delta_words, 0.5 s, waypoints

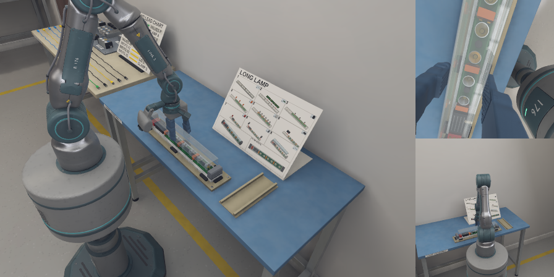R -129 769 936, 0 100 -1, -78 -1 -63, 55. Base. Camera 853, 1 64 77, 100 -1 0

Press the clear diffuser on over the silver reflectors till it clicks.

R left 1 down 16 tipaway 0 close 10 B500501500
